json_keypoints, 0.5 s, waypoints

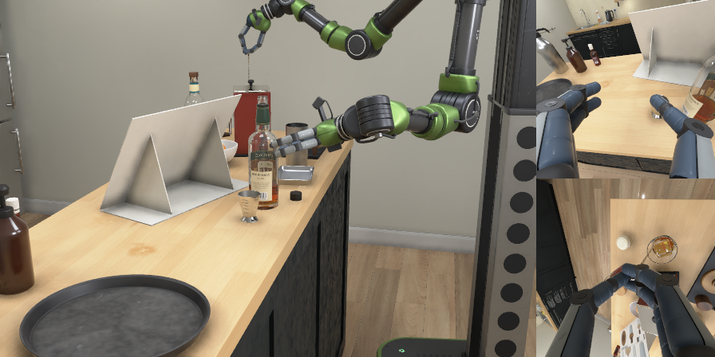R 732 -534 1253, 42 1 -91, -91 -2 -42, 0, tips 0 -4 144, 12 3 146, -12 3 146. L 526 449 1127, 94 0 -33, -9 -96 -26, 68, tips 0 43 145, 12 -42 147, -12 -42 146. Base. Camera 414 1875 1491, 10 -95 -29, -100 -10 -1
{"right": {"points": [681.7, -535.5, 1361.8, 741.3, -534.1, 1257.2, 723.2, -534.5, 1248.7], "thumb": [0.0, -3.8, 143.9], "index": [11.5, 3.5, 145.7], "middle": [-11.5, 2.9, 145.9]}, "left": {"points": [412.5, 448.9, 1167.1, 521.7, 407.1, 1115.7, 529.4, 491.5, 1138.2], "thumb": [0.0, 43.0, 145.3], "index": [11.5, -41.9, 146.5], "middle": [-11.5, -41.7, 146.5]}, "base": [0.0, 0.0, 0.000]}

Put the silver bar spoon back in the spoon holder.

{"right": {"points": [684.0, -534.2, 1362.1, 743.8, -532.9, 1257.6, 725.7, -533.2, 1249.1], "thumb": [0.0, 1.2, 141.7], "index": [11.5, -0.7, 143.6], "middle": [-11.5, -2.3, 143.5]}, "left": {"points": [411.1, 448.7, 1167.7, 520.4, 406.7, 1116.4, 528.1, 491.3, 1138.9], "thumb": [0.0, 43.2, 145.3], "index": [11.5, -43.2, 146.5], "middle": [-11.5, -41.2, 146.4]}}
